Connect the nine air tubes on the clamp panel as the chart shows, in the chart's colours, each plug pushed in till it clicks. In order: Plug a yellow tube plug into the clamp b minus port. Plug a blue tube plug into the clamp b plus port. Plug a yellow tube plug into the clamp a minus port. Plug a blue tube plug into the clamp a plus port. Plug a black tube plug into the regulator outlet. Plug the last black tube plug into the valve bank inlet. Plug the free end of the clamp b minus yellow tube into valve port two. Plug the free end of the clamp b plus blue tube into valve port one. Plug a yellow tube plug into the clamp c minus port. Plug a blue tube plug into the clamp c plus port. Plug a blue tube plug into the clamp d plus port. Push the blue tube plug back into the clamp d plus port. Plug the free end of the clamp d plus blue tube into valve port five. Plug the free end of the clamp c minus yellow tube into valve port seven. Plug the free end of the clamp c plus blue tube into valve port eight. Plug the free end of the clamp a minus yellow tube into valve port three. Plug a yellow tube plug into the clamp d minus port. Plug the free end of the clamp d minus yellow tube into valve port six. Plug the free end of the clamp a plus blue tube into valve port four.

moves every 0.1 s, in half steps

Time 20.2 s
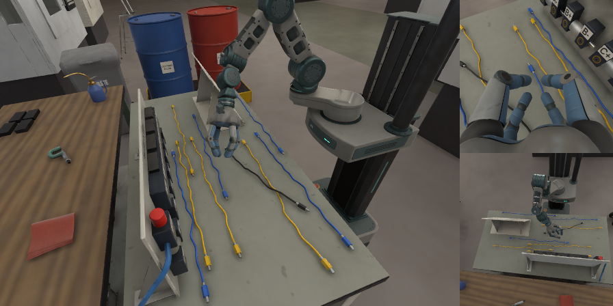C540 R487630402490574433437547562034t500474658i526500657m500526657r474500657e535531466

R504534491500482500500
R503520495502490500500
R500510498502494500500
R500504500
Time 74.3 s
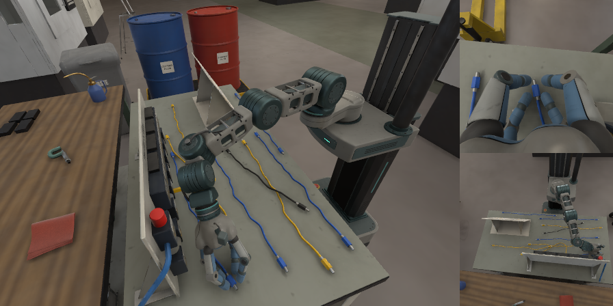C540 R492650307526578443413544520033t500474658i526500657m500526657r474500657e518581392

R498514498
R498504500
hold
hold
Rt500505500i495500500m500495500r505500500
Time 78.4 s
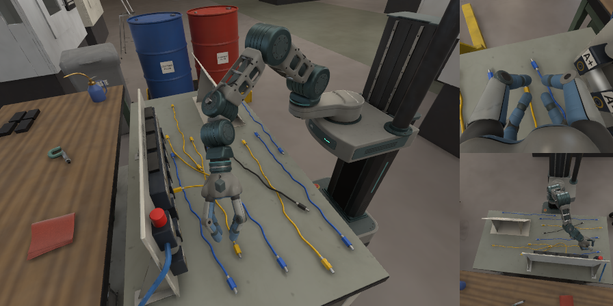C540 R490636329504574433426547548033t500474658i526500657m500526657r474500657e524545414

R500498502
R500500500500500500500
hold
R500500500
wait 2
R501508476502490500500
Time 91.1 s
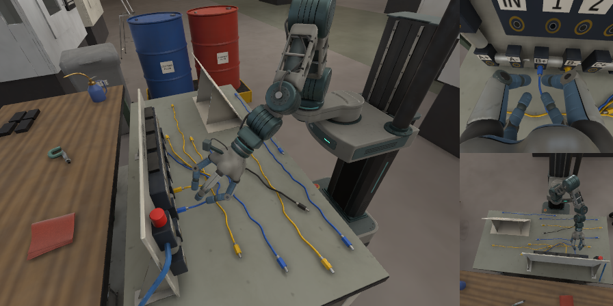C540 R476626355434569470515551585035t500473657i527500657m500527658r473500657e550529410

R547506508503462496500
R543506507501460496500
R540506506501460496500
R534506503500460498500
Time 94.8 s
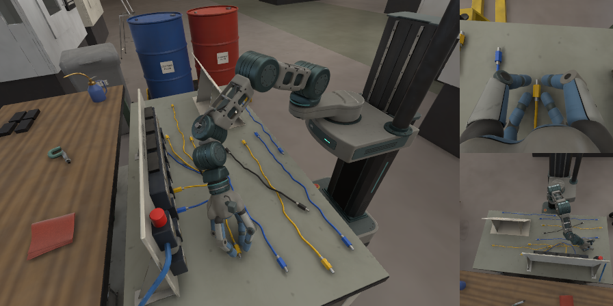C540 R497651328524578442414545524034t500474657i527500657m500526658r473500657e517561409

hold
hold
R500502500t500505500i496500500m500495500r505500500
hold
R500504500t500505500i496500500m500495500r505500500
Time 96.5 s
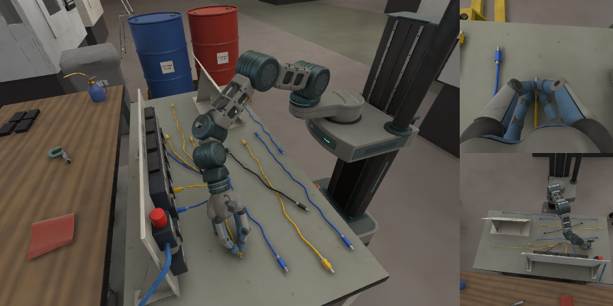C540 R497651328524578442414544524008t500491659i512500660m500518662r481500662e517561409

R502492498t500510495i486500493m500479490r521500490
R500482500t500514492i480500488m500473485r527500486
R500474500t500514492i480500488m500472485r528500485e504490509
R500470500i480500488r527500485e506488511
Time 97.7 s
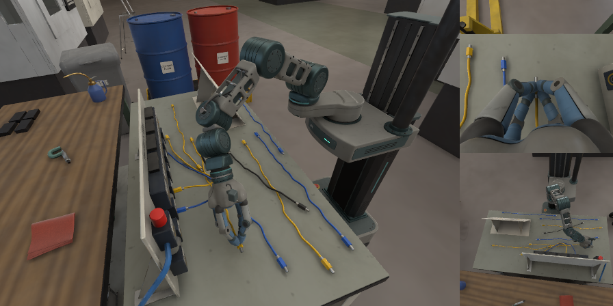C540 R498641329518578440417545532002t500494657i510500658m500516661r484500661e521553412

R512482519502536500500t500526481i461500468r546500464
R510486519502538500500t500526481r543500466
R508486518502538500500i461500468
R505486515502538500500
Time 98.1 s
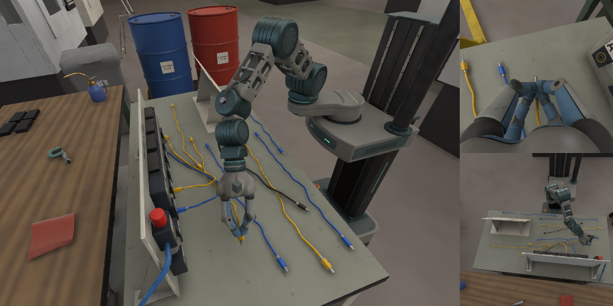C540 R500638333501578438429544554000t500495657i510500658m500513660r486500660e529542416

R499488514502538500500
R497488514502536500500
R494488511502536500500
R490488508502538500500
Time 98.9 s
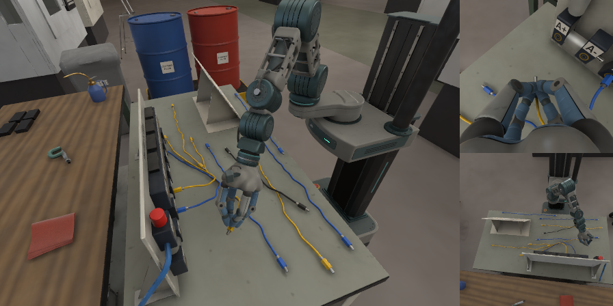C540 R494634337470579447468543584000t500495657i510500658m500513660r486500660e543532415

R475492503502538500500
R471492502502538500500
R467492499502538500500
R464494497502538498500
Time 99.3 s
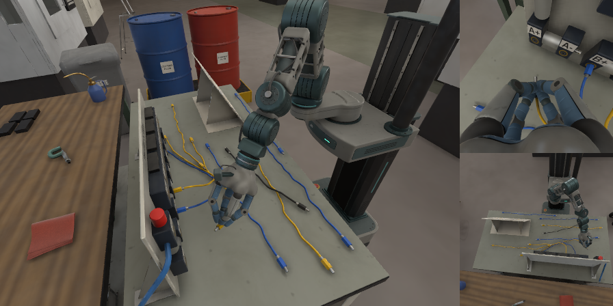C540 R488632338457580458492543590000t500495657i510500658m500513660r485500660e546532410

R462494496502538498500
R458496495502538500500
R454496494502538500500
R451496492500536500500
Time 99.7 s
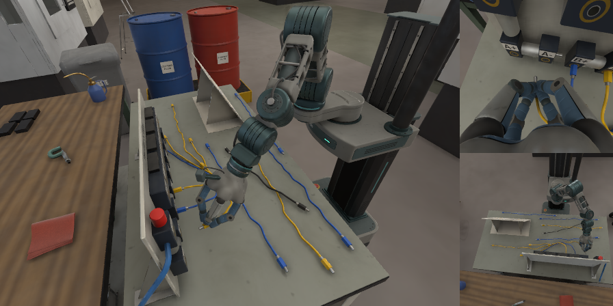C540 R478631337448581472517542589000t500495657i510500658m500513660r485500660e546534402

R453498492500534500500
R466506495500526500500
R482514496500514500500
R492514500500506500500
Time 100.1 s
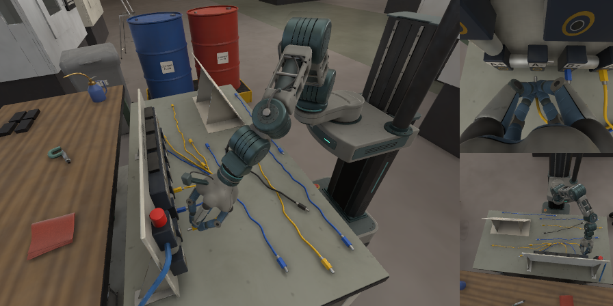C540 R472633336445581480531542585000t500495657i510500658m500513660r485500660e544539395

R496510499500504502500
R498506500
R498502498
hold
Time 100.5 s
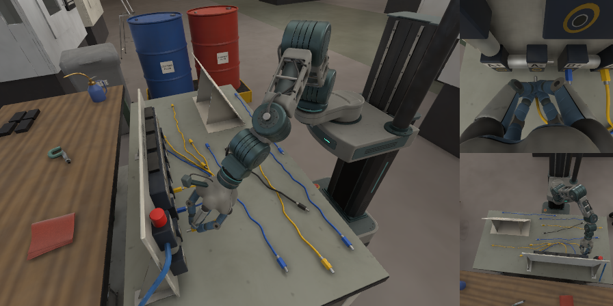C540 R471634336444581481532542585000t500495657i510500658m500513660r485500660e544540393

hold
hold
hold
R492500500500506498500
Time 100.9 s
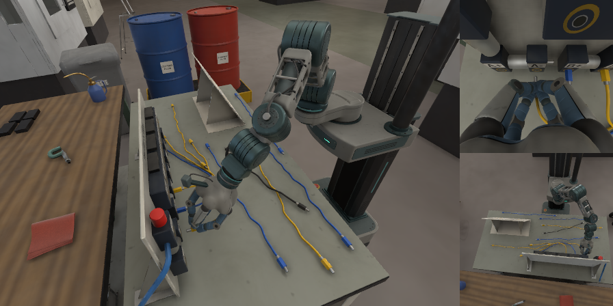C540 R471634336444581481532542585000t500495657i510500658m500513660r485500660e544540393

R482498498500510498500
R478498495
R481498494500504500500
R481500494
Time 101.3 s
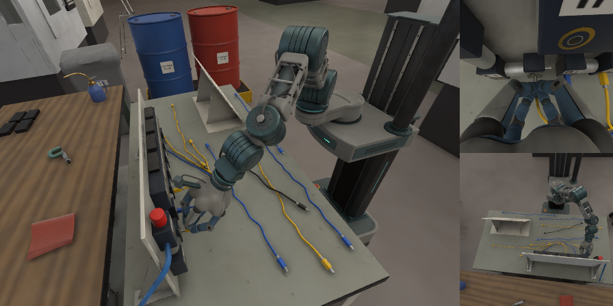C540 R467634335444582484537541583000t500495657i510500658m500513660r485500660e542542391

R483500494
R482498496
hold
R494498499
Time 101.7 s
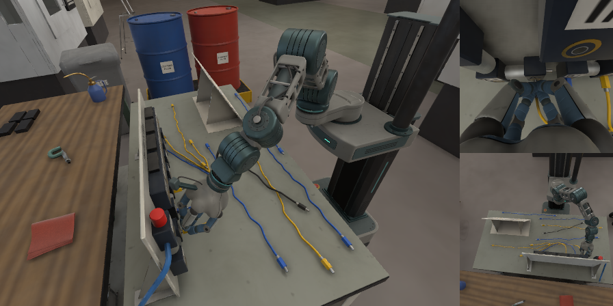C540 R465634334445582485537541584000t500495657i510500658m500513660r485500660e541544390

hold
hold
hold
R488498498
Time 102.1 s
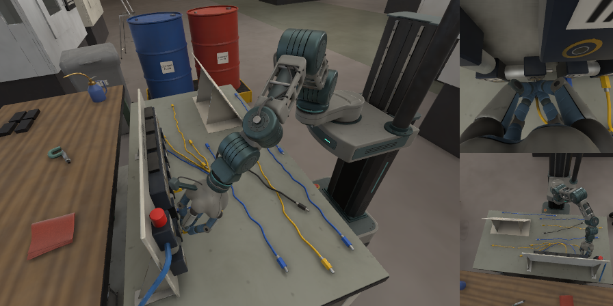C540 R465634334445582485537541584000t500495657i510500658m500513660r485500660e541544390

R480498496
R477496493500500500500
R475496493
R478496495497502504500
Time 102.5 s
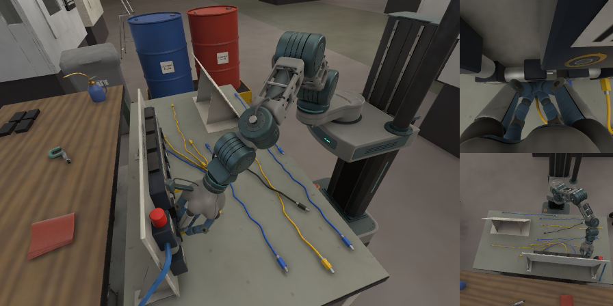C540 R464634334446583486538539584000t500495657i510500658m500513660r485500660e540545390

R480496496496502511500
R482498496494500519500e505504503
R484498497493500525500
R486500497490500529500
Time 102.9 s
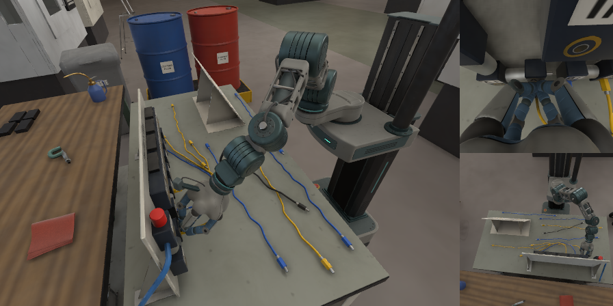C540 R464634334437576484533545583000t500495657i510500658m500514660r485500660e542545390

R490500498490500529500
R492498500
R494498501496500509500
R494496501
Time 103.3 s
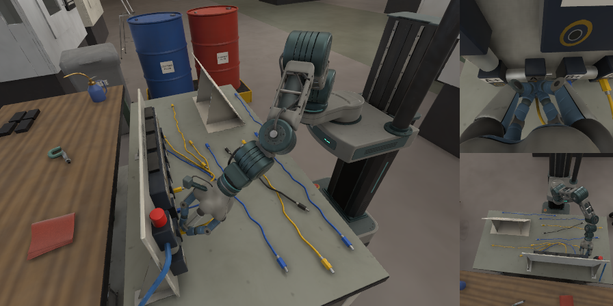C540 R465634334431570481528551581000t500495657i510500658m500514660r485500660e544545389

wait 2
R494496501t500522485i465500473m500460470r540500470
R496496501t500505493i483500487m500479484r521500484
Rt500488499i507500497m500503495r498500495
R498498502t500482501i515500499m500512497r489500497
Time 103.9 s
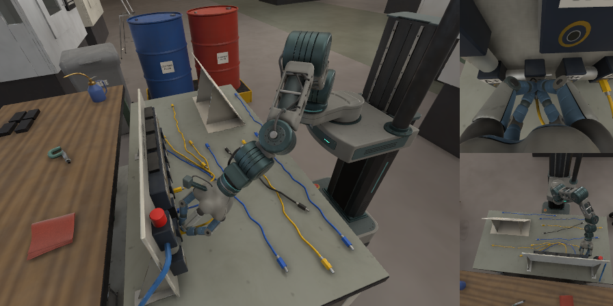C540 R464634334430569481528551581008t500489655i514500656m500516657r483500658e544545389

R504498503t500482503m500514499r488500499
R506498501i512500502m500512500r489500500
R504494501t500490502i509500502m500504501r495500501
R504490501t500491501r500500501
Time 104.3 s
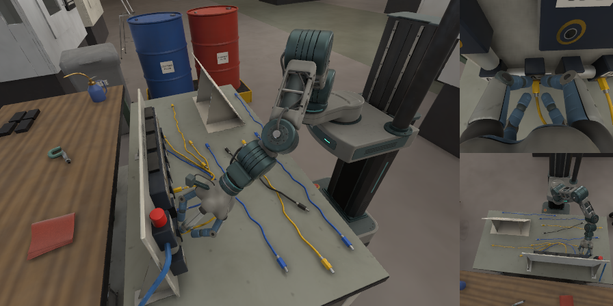C540 R466633335430568481528552581033t500476657i526500657m500528657r472500657e545544389

R509482504t500492501i506500501m500499500r502500500
R515476505t500494502i504500501
R523468507t500502500i496500499m500495498r505500498
R530462510t500510497i485500495m500487495r512500495
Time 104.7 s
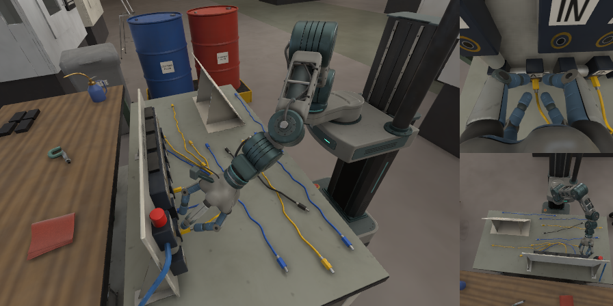C540 R469628336429568480528552581033t500472657i528500657m500524657r476500657e547540392

R536472512500490500500t500503500i497500500m500500501r499500501
R541490511500480498500m500504502r496500502
R545498511502470498500t500497501
R551498511502466498500
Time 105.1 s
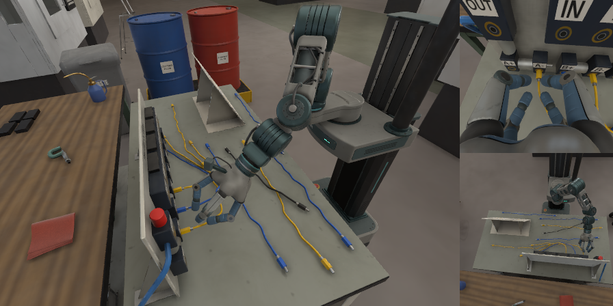C540 R479625338434568470514551585032t500474657i526500657m500525657r475500657e551534399

R553500511501464496500
R551502511501462496500m500501500
R549502508501462496500
R549502508500462498500
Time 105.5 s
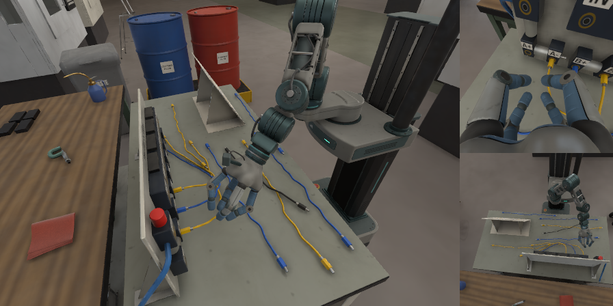C540 R490625339445570454492551586034t500473657i526500658m500526658r474500658e552529411

R547502508502462498500
R546504506503462496500
R542506505501464496500
R542508505501462496500
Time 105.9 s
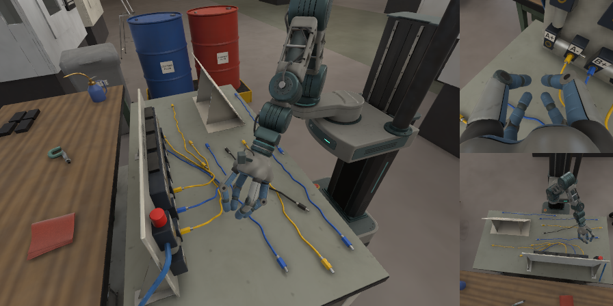C540 R500626340460571442470550582034t500473657i526500658m500526658r474500658e551527419

R540510504502462498500
R538510504502462498500
R536512502502462498500
R535514501503462496500
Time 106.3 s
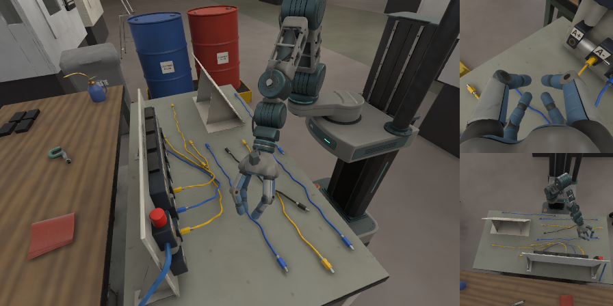C540 R509628341477572435449548572034t500473657i526500658m500526658r474500658e548527424

R535516499501462496500
R533514499500462498500
R529516500502464500500
R527518498502464498500
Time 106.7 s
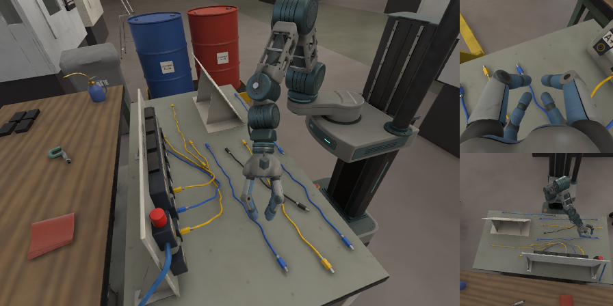C540 R516632340495573432432547557034t500473657i526500658m500526658r474500658e543530425

R525518497502464498500
R523518497502464498500
R519514498500472498500
R513510499500482500500
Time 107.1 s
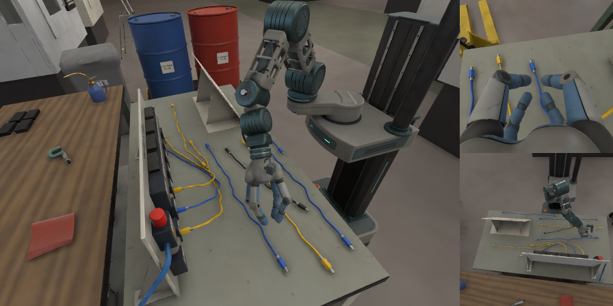C540 R521635340510574434422547541034t500473657i526500658m500526658r474500658e538534424

R506506499500490500500
R504502499500494500500
R502502498500496500500
hold
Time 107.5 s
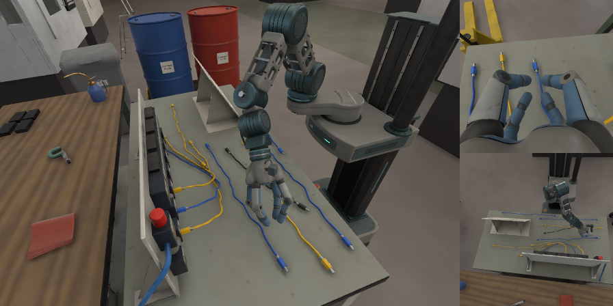C540 R522636339513574434420547537034t500473657i526500658m500526658r474500658e536535423

hold
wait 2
R505510477502490500500
R510520451504480501500
R512526431506472501500
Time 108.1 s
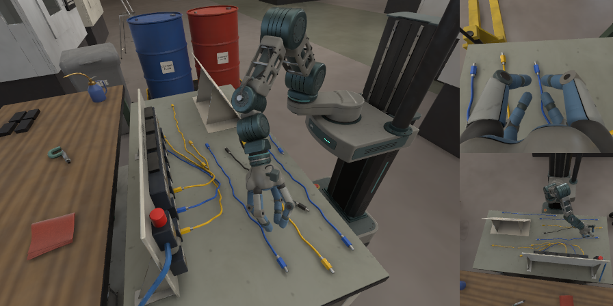C540 R523638335518575437417546532034t500473657i526500658m500526658r474500658e535538418

R514528425506472501500
R512530431504474501500
R512532441502478500500
R508536463502486502500e489544463
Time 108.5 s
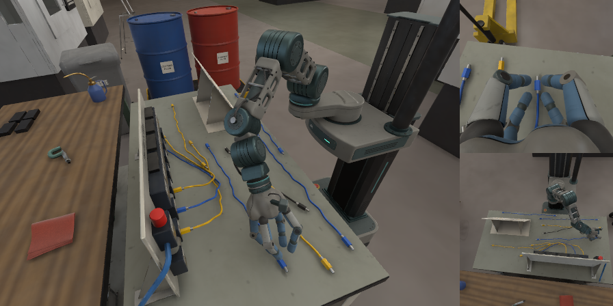C540 R526644321529577444412545517034t500473657i526500658m500526658r474500658e531548404

R506538481
R504532493
R503524496
R500512500
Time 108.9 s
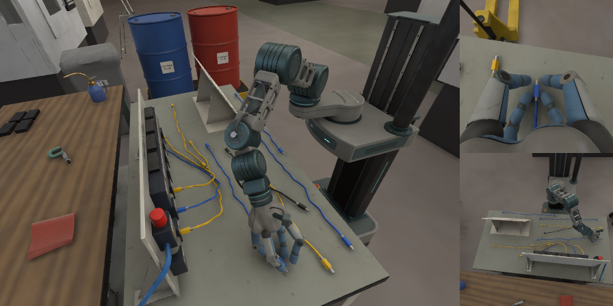C540 R527651318529578445412544515034t500473657i526500658m500526658r474500658e530554400

R500504502
hold
hold
R500502500t500504500i495500500m500495500r505500500
R500504500
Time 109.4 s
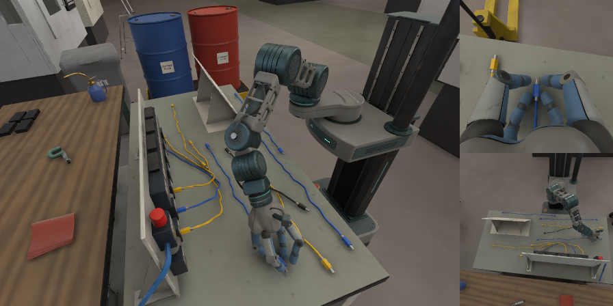C540 R527652318529578445412544515032t500474657i525500658m500525657r475500658e530554400

Rt500504500i494500500m500495500r505500500
R500504500t500504500i494500500m500495500r505500500
Rt500504500i494500500m500495500r505500500
Rt500505500i494500500m500495500r506500500
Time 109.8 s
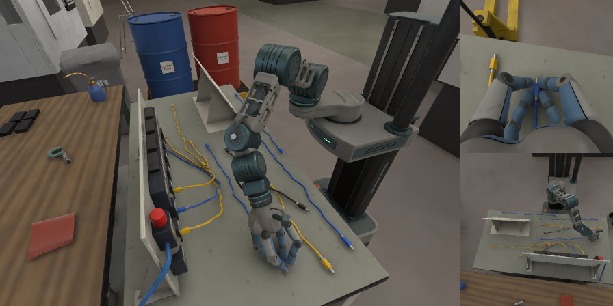C540 R527652318529578444412544515021t500480657i518500658m500520658r480500658e529554400

Rt500505500i494500499m500494499r507500499
Rt500505500i494500500m500493499r508500499
R502502498t500505500i495500500m500492499r509500498
Rt500505500i495500500m500491498r509500498
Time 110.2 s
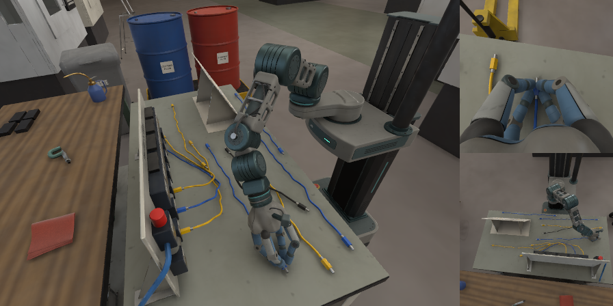C540 R527652318529578445412544515015t500486657i511500658m500520660r481500660e530554400

Rt500505500i494500500m500490498r511500498
Rt500506499m500489497r512500497
R502502498t500506499m500488497r513500497
Rt500506499m500487496
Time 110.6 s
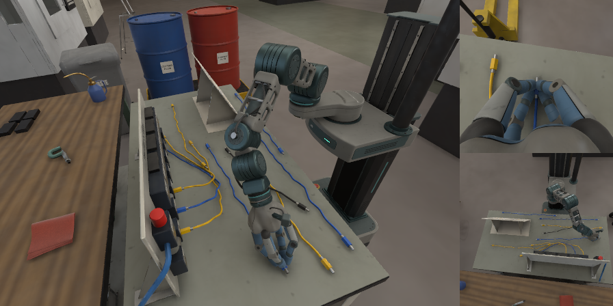C540 R527651318529578444412544515011t500489659i510500660m500519661r482500662e530554401

R502498498t500505497i493500496m500487494r514500494
R500492498t500509495i487500493m500481491r520500490
R500484498t500513493i481500489m500474487r527500486
R500474500t500515492i479500487m500472485r529500484
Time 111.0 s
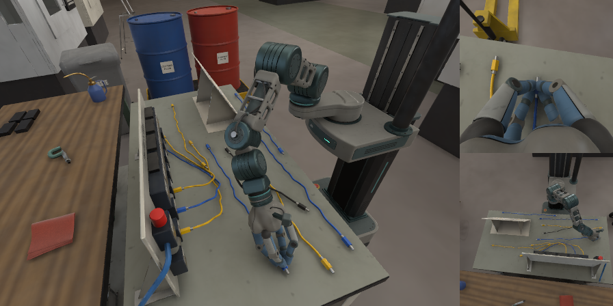C540 R527650318529578445412544515005t500490658i508500659m500514660r488500660e530553401

R500468500
R500470500m500480488r521500487
R500480500
hold
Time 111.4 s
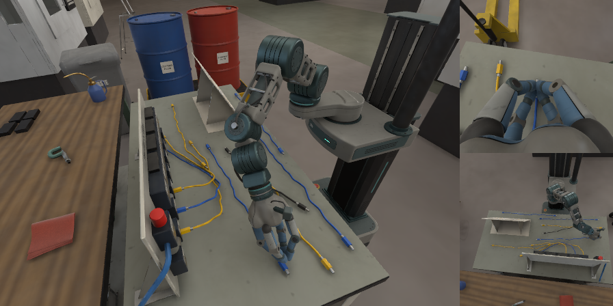C540 R527644318529578445412544515002t500490658i508500659m500511659r490500659e531550402

hold
hold
R494490527498510498500t500512493i483500489m500483489r517500489
R488478557496520497500t500501497i497500495m500496495r504500495
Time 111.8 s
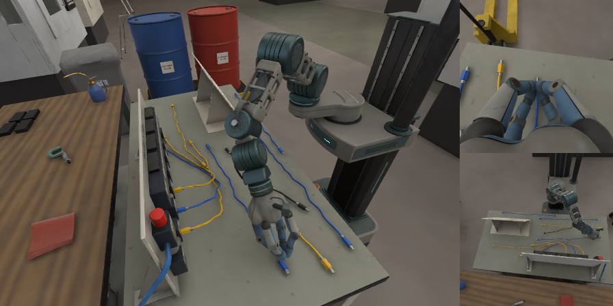C540 R526643321527577443413545519003t500490658i509500659m500511658r490500659e531548404

R484470578494528499500t500487500i512500498m500510498r489500498
R484470578494530499500t500486500i517500499m500515499r484500499
R488476567496524499500t500487500
R489482553498518498500
